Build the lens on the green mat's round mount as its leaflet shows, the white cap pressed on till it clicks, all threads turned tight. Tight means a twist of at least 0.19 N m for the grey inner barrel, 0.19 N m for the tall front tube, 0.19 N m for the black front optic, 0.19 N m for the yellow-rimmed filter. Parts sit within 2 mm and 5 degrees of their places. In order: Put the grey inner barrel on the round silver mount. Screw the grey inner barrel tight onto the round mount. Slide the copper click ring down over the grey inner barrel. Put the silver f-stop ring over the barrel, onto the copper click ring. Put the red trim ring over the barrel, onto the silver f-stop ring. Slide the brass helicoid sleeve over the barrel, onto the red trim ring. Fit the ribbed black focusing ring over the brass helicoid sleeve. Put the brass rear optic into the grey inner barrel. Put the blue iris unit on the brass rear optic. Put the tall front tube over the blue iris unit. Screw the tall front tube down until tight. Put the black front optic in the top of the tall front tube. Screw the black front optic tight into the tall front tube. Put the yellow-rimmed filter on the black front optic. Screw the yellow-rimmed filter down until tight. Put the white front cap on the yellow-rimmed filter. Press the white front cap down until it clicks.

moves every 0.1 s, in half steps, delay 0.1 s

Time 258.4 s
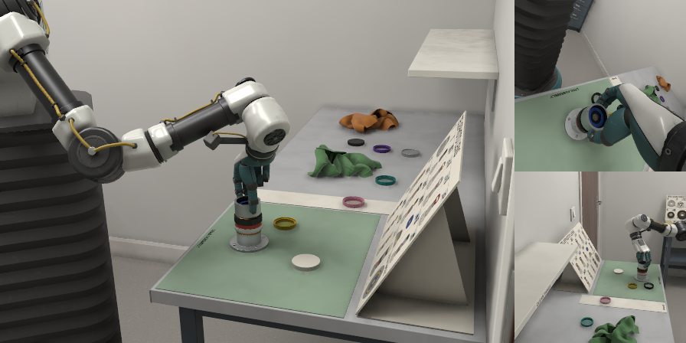C521 R492629546500600501472499596052t515511624i524579625m506577626r490540566l478539560e425592519

Rt501517498i499493500m500495498
Ri499493499m500494498r500500497l501501497
R497496501500516500500t501516498i499491499m500492498r500500497
R497496501498540499500r500500497l501500498
R497498501498568499500r500500497l500500498
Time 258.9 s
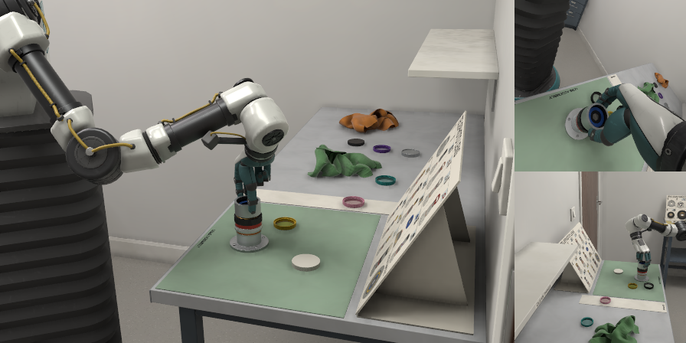C521 R493629546500600500480500598048t515514624i524578626m506577625r490540562l479540556e424592518

R498498499500592500500r500500497l500500498
R497498501500604500500
R497498501500606500500r500501497l500501498
R497498503501606498500
R497498503501606498500
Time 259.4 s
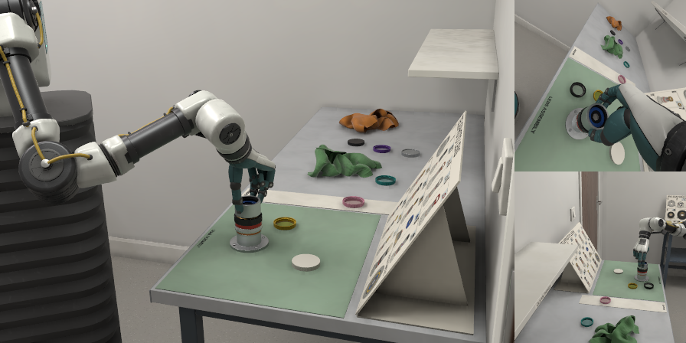C521 R492629545499600500560500580048t514514624i524578626m506577625r490540558l478541553e406595506

R499498504498606499500t503516498r500501499l500501498
R499498504498604499500
R499498504498602499500
R499498504497604501500t504516498r500501499
R501498504499606502500
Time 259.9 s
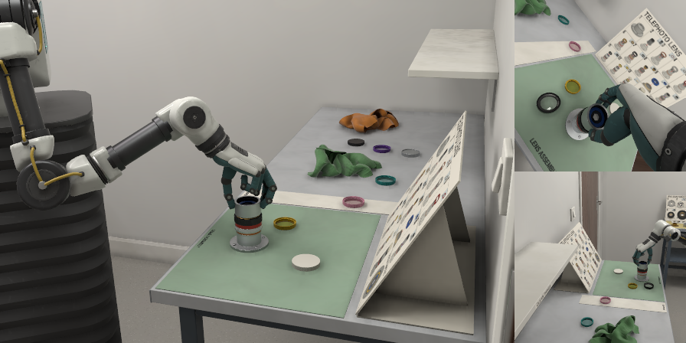C521 R492629545500600501600500499048t514514624i524578626m506577625r490542557l478542551e395608527

R501498504499608502500
R501498504497612501500
R501498504497612501500
R501498504497608501500
R503498505499592502500
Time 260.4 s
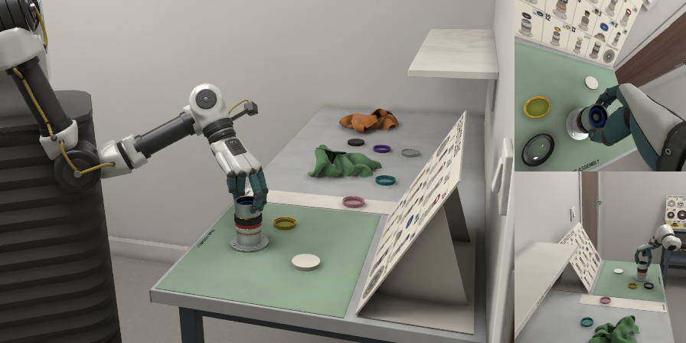C521 R492629545501600501554500416048t514514624i524578626m506577625r490542556l478542551e402610557

R503496505499572502500
R501496504499540502500
Rt506516498r499501500
hold
hold
